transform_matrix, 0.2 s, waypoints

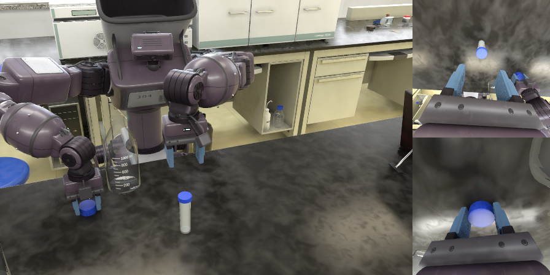R 699 -301 18, 0 0 -100, -5 100 0, 46. L 866 -65 228, 2 0 -100, -9 -100 0, 60. Camera 1565 -282 683, -82 32 -48, 35 94 2
right matrix: -0.999 -0.052 0.002 0.699 -0.052 0.999 0.002 -0.301 -0.002 0.002 -1.000 0.018; gripper: 0.046
left matrix: 0.996 -0.087 0.019 0.866 -0.087 -0.996 0.003 -0.065 0.019 -0.004 -1.000 0.228; gripper: 0.060

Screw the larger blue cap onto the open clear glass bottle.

right matrix: -0.999 -0.052 0.001 0.699 -0.052 0.999 0.001 -0.299 -0.001 0.001 -1.000 0.042; gripper: 0.036
